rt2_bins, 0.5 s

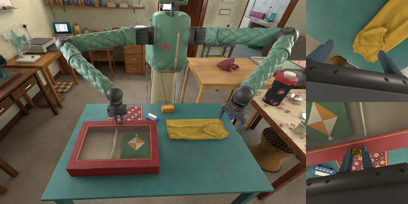R 682 -380 138, 0 1 -100, 0 -100 -1, 21. L 756 286 181, 0 0 -100, -88 -48 0, 110. Base. Camera 1324 -220 813, -77 6 -63, 5 100 3

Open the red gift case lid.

0 130 128 136 128 128 128 254 128 128 128 128 128 128 0 128 128 128
